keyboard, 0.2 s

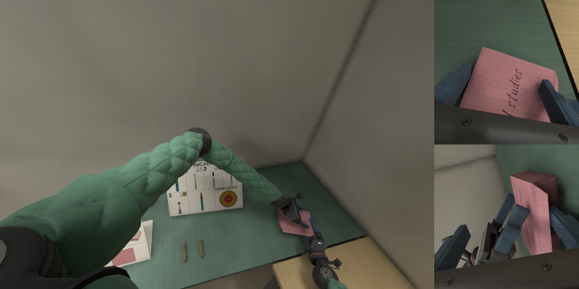R 443 839 367, 16 18 97, -3 98 -18, 106. L 452 866 438, 76 65 -11, -9 -7 -99, 93. Base. Camera 910, 0 64 77, 100 1 0

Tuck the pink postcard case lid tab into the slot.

L> f1 s1 i1 x1
